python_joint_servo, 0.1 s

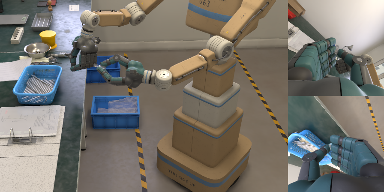R joints 32 32 74 27 -88 -93, 653 -434 893, 32 -6 -95, -5 100 -8, 0, tips 0 -32 184, 43 -6 169, 14 -6 169, -14 -6 169, -43 -6 169. L joints 48 -5 40 104 -48 40, 737 -153 1039, 45 -89 8, -56 -22 80, 2, tips 0 16 180, 43 -11 183, 14 -11 183, -14 -11 183, -43 -11 183. Torso joints 569. Camera 1769 927 1905, -64 -53 -56, -65 76 2
right.servo_j([0.564, 0.556, 1.299, 0.475, -1.542, -1.623])
right.gripper.move(0.000)
right.move_thumb(0.000, -0.032, 0.184)
right.move_index(0.043, -0.006, 0.169)
right.move_middle(0.014, -0.006, 0.169)
right.move_ring(-0.014, -0.006, 0.169)
right.move_little(-0.043, -0.006, 0.169)
left.servo_j([0.833, -0.084, 0.690, 1.810, -0.840, 0.705])
left.gripper.move(0.002)
left.move_thumb(0.000, 0.016, 0.180)
left.move_index(0.043, -0.011, 0.183)
left.move_middle(0.014, -0.011, 0.183)
left.move_ring(-0.014, -0.011, 0.183)
left.move_little(-0.043, -0.011, 0.183)
torso.move(0.569)

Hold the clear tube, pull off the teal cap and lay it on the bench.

right.servo_j([0.492, 0.531, 1.328, 0.318, -1.509, -1.837])
right.move_thumb(0.000, -0.008, 0.177)
right.move_index(0.043, -0.010, 0.166)
right.move_middle(0.014, -0.013, 0.165)
right.move_ring(-0.014, -0.010, 0.166)
right.move_little(-0.043, -0.010, 0.166)
left.servo_j([0.833, -0.084, 0.689, 1.810, -0.839, 0.705])
left.gripper.move(0.000)
left.move_thumb(0.000, 0.005, 0.176)
left.move_index(0.043, -0.006, 0.181)
left.move_middle(0.014, -0.004, 0.180)
left.move_ring(-0.014, -0.006, 0.181)
left.move_little(-0.043, -0.006, 0.181)
